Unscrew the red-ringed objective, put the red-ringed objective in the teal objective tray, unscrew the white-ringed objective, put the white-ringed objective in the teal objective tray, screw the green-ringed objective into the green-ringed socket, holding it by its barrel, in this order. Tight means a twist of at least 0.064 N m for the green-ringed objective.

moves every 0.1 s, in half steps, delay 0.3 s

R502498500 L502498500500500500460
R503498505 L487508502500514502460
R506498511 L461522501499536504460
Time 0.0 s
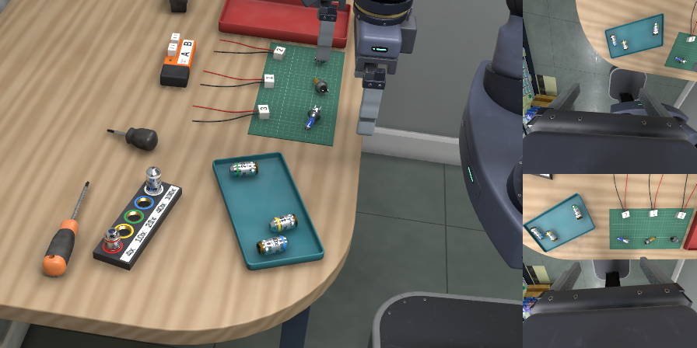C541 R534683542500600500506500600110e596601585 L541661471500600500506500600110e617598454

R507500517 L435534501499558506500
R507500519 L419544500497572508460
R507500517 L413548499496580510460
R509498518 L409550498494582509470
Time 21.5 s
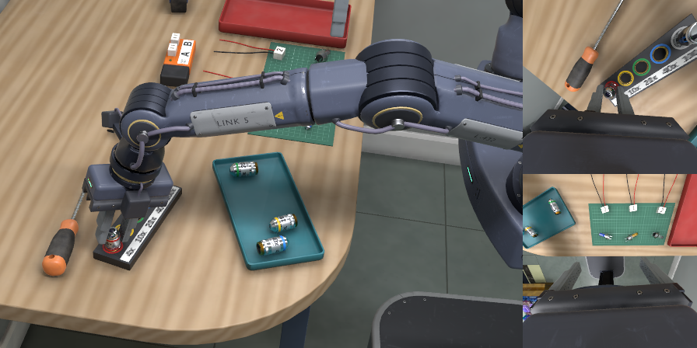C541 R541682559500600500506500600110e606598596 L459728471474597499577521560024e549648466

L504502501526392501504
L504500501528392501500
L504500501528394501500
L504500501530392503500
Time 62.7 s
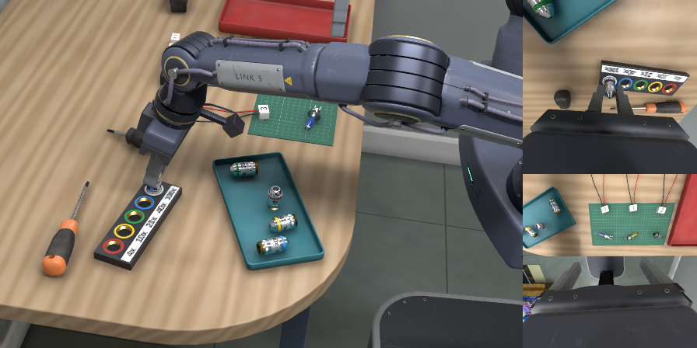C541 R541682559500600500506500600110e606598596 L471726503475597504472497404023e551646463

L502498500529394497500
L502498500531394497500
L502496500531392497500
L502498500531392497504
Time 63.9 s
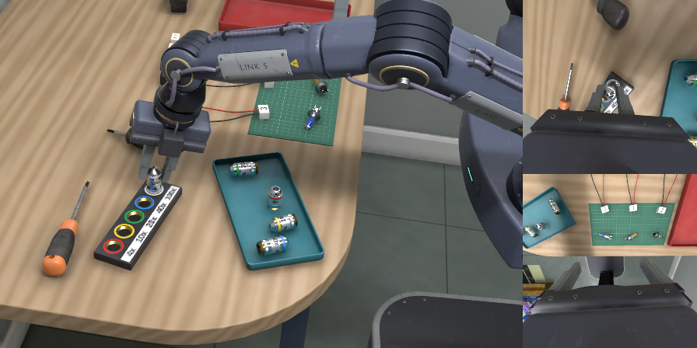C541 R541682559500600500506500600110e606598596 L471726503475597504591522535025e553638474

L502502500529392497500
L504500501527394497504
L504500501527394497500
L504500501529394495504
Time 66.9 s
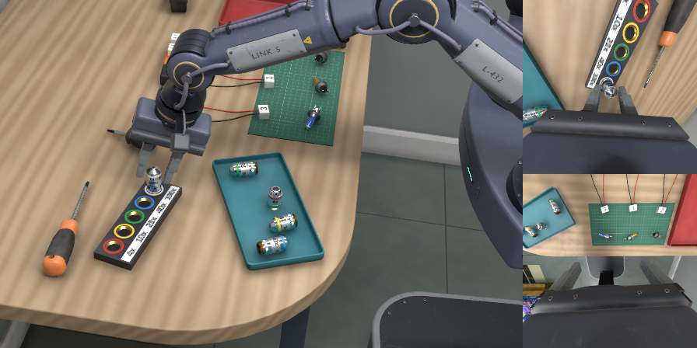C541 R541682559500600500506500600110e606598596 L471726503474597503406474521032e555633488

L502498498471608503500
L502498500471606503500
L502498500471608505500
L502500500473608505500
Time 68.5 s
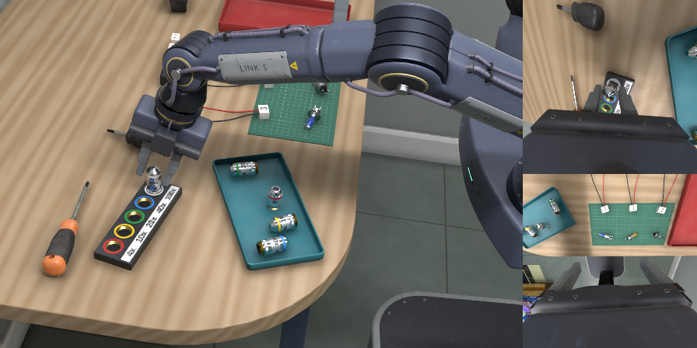C541 R541682559500600500506500600110e606598596 L471726503475597503589525462032e552641469

L504500501473606503500
L502500500473606503500e495520483
L502498500473600503494
L502498500483564503500
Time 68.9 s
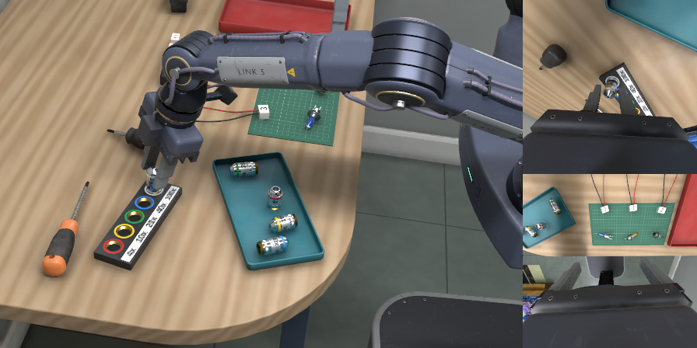C541 R541682559500600500506500600110e606598596 L471726503475597503541514410032e552642467

L502498500494526501500
L502498498498506502494
L502498500500500500494
L502498500500500500494
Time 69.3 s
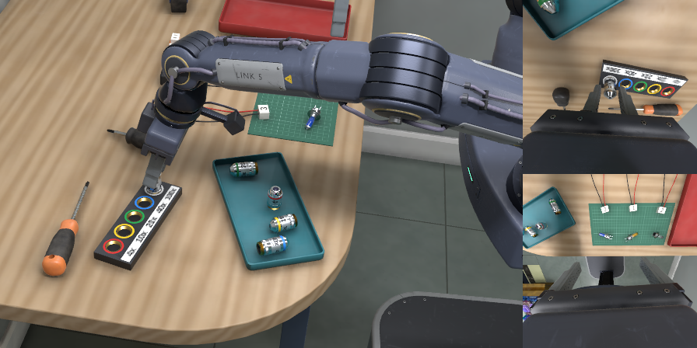C541 R541682559500600500506500600110e606598596 L471726503475597504474497404026e551645464

hold
L502498500500500500494
hold
hold
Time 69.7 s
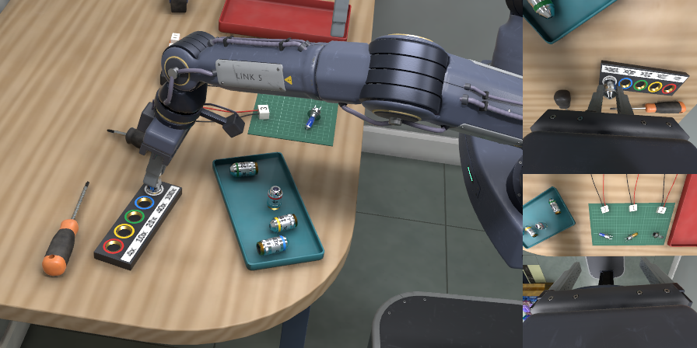C541 R541682559500600500506500600110e606598596 L471726503475597504472496404023e551645464

L502498500510454500500
L502498500523410498500
L502498500529392497500
L502498500531392497500
L502498500531390497500e503494507
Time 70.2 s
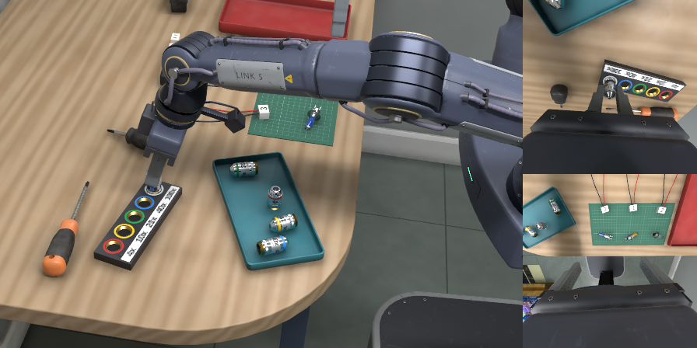C541 R541682559500600500506500600110e606598596 L471726503475597503504504400023e551644465

L502498500531394497504
L502500500531394497500
L500502500531392499500
L500502500531390499500
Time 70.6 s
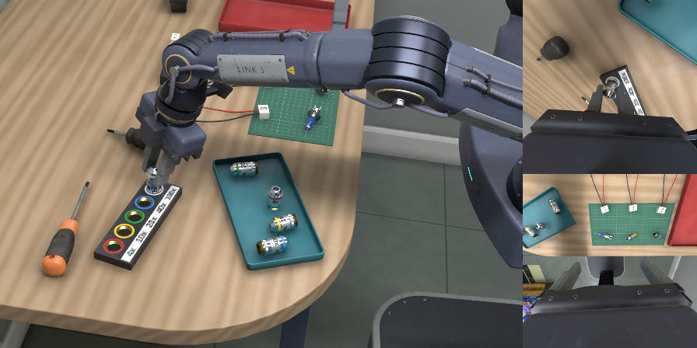C541 R541682559500600500506500600110e606598596 L471725503475597503574521436024e552642468

L500502500529394499504
L502502500529392499500
L502500498529392499500
L502502498529392497500
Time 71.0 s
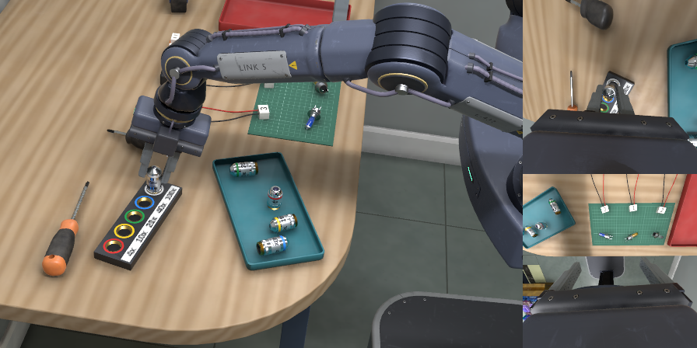C541 R541682559500600500506500600110e605598596 L471725503475597504596524515025e552639472

L502502498527394497500
L504502499527392497500
L504500501527394497504
L504500501529392495500
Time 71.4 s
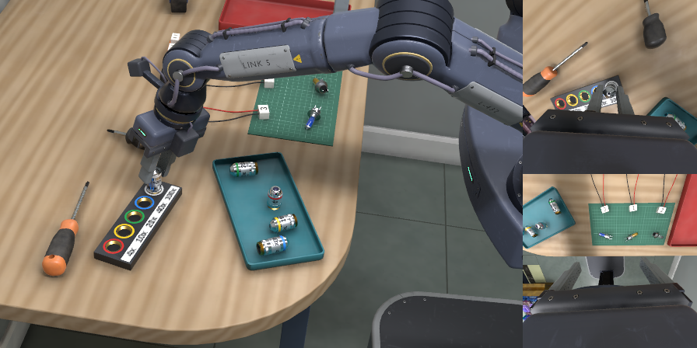C541 R541682559500600500506500600110e606598596 L471725503474597504562513577024e553637475

L502498500529392495504
L502498500531390495500
L502498500531390497500
L502498500531392499504
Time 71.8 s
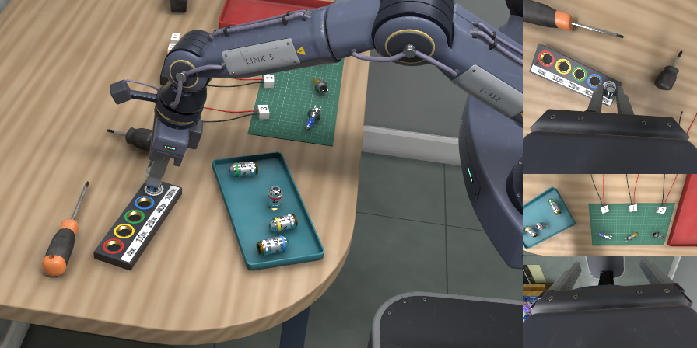C541 R541682559500600500506500600110e606598596 L471726503475597503478492597024e554635482

L502500500531392499500
L500500500531394499500
L500502500531392499500e502502514
L500502500531390499504
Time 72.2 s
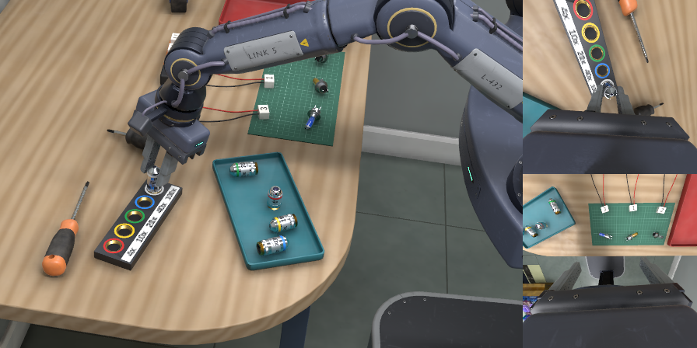C541 R541682559500600500506500600110e606598596 L471725503475597502421479557025e555634487

L500502500528392501500
L502502500529392499500
L502500498527400499510
L502500498516434499508
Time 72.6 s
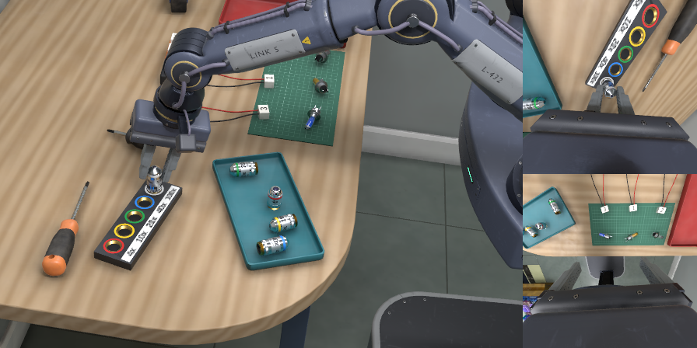C541 R541682559500600500506500600110e606599596 L471725503476597504406477476025e555634491

L502498500506474501500
hold
hold
hold
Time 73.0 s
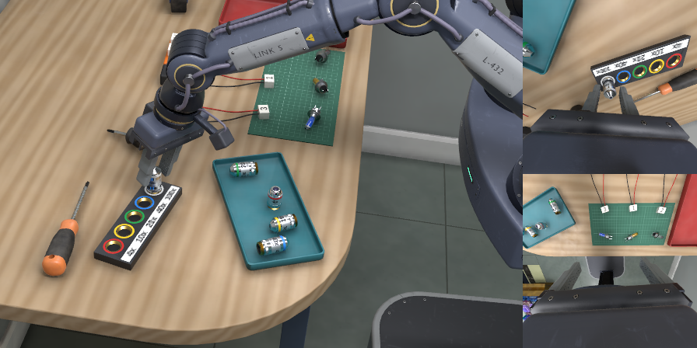C541 R541682559500600500506500600110e606599596 L471726503475597504436486424035e556634496

hold
hold
L502498500487544502500
L502498500475590504500
L502498498473604503500
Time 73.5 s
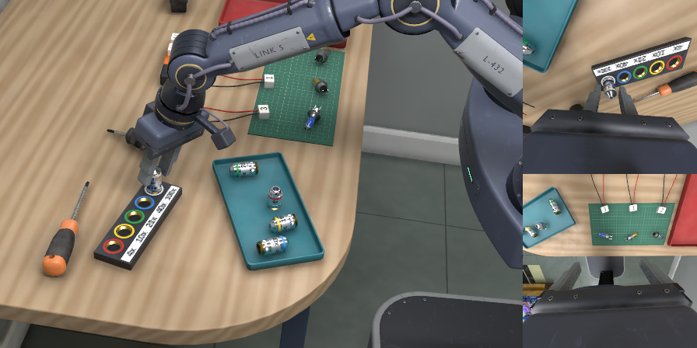C541 R541682559500600500506500600110e606599596 L471726503474597504436486424033e556634496

L502498498473606503500
L502498500471606503500
L502498500471606503500
L502498500471608503500
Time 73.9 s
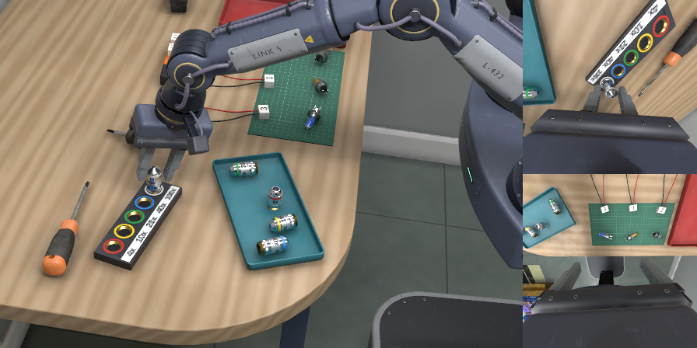C541 R541682559500600500506500600110e606599596 L471726503474597503404475489033e556633491

L502498498473608503500
L502498498473606503500
L502498500473608505500
L502500500471606505500
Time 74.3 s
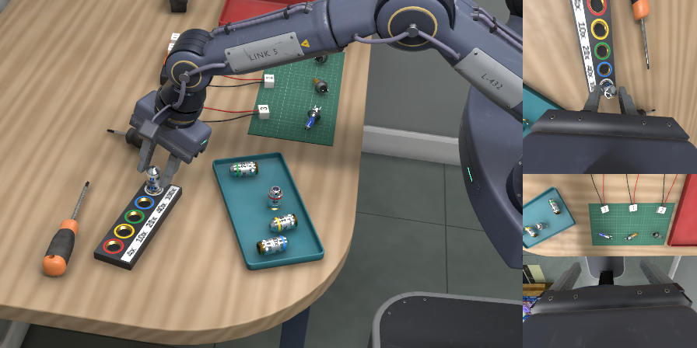C541 R541682559500600500506500600110e606599596 L471726503475597503422478558033e555634487

L502500500471606503500
L502498500471606503500
L502498498473608503500
L502498500473606503500
